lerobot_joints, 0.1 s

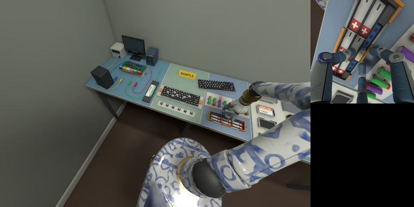R joints 45 39 32 103 -27 51 0, 475 -161 31, -9 1 -100, 100 1 -9, 35, tips 0 -24 146, 22 13 147, -23 13 147. Torso joints 484. Camera 5 176 691, 49 19 -85, 36 -93 0
{"j1.pos": 44.9, "j2.pos": 39.3, "j3.pos": 32.3, "j4.pos": 102.8, "j5.pos": -26.9, "j6.pos": 51.2, "j7.pos": 0.3, "grip.pos": 25, "thumb_x.pos": 0.0, "thumb_y.pos": -24.2, "thumb_z.pos": 146.4, "index_x.pos": 22.4, "index_y.pos": 13.2, "index_z.pos": 147.2, "middle_x.pos": -23.3, "middle_y.pos": 13.5, "middle_z.pos": 147.3, "t1.pos": 484.1}

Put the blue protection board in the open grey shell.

{"j1.pos": 45.5, "j2.pos": 38.0, "j3.pos": 33.5, "j4.pos": 102.0, "j5.pos": -25.7, "j6.pos": 53.7, "j7.pos": -1.9, "grip.pos": 25, "thumb_x.pos": 0.0, "thumb_y.pos": -24.7, "thumb_z.pos": 146.1, "index_x.pos": 21.4, "index_y.pos": 12.2, "index_z.pos": 147.2, "middle_x.pos": -22.3, "middle_y.pos": 13.5, "middle_z.pos": 147.3, "t1.pos": 484.2}
